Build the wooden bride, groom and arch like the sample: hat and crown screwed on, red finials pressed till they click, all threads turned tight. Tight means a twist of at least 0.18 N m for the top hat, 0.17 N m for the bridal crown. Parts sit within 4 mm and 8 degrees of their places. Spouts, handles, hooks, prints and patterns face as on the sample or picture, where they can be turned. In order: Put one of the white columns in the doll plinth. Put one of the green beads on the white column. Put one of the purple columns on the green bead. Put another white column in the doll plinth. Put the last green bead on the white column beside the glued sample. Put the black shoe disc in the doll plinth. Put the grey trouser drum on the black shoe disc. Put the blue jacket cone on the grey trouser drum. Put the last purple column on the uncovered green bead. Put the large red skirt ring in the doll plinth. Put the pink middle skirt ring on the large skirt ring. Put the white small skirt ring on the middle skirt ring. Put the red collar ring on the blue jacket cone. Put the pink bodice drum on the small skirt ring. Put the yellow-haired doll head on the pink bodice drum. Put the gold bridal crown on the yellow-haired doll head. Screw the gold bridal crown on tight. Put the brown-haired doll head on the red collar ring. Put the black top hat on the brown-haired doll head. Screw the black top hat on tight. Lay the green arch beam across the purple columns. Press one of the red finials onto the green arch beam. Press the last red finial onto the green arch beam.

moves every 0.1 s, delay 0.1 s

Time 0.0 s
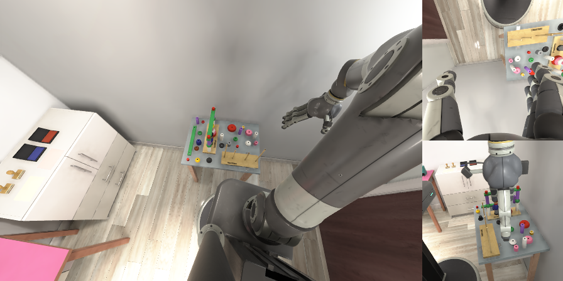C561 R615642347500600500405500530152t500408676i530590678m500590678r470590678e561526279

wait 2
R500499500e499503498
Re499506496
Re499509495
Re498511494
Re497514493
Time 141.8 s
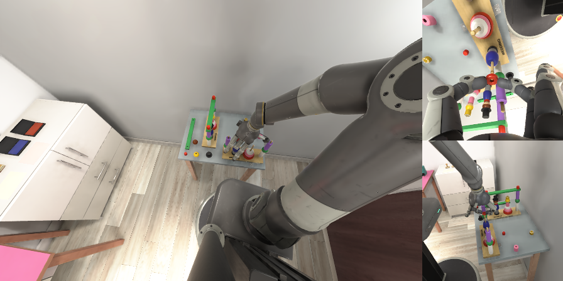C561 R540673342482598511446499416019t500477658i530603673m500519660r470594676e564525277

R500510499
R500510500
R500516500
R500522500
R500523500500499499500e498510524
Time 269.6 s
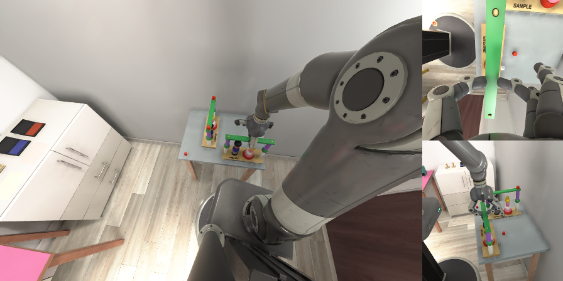C561 R554665341500600501512499599019t500476659i530594676m500519661r470595676e548523273

Rt500496500m500504500
Rt500495500m500505500
hold
R500499500t500499500i500514493r500514492
R500494500t500501500i500517491r500517491
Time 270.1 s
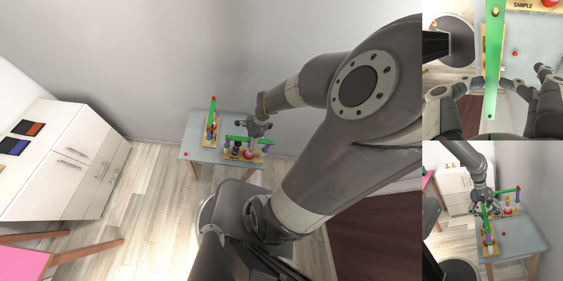C561 R554666341499600501512499599027t500472658i530594676m500523660r470595676e548523274

R499488500i500521488r500517490
R498487500i500518488r500515490
R497490499t500501500i500513490r500513490
R498495500500499500500i500508493r500511492
hold
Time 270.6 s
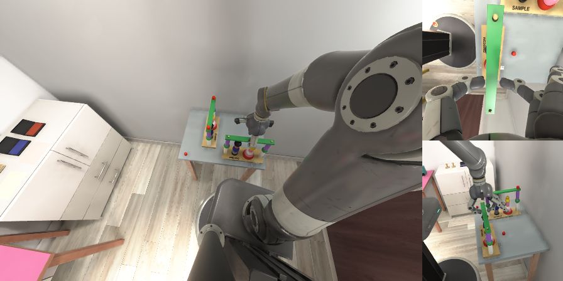C561 R553661341499600501512499599027t500473658i530621661m500524660r470618663e549522270

Ri500505496r500503497
hold
Ri500504497
Rt500493508m500508507
Rt500474518m500528517
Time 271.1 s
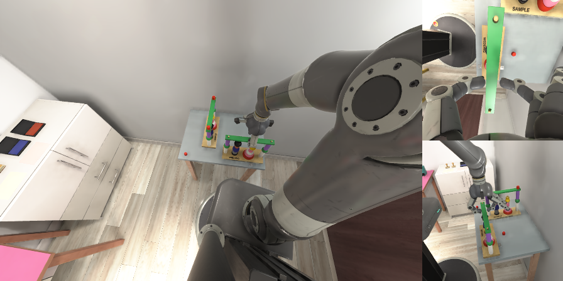C561 R553661341499600501511499599027t500473658i530624657m500524660r470624657e549522270

Rt500449520i500501499m500551519
Rt500444511m500557510
hold
Rm500520497
Rt500489497
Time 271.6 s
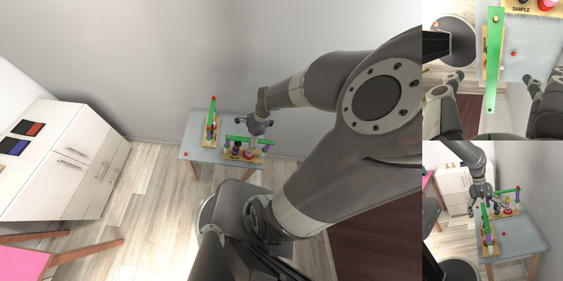C561 R553661341499600501511499599142t500419679i530623659m500584679r470624657e548522270

hold
Rt500496499
R500498500t500503500m500495500
R500492500t500512500m500488500
R498485500m500488500
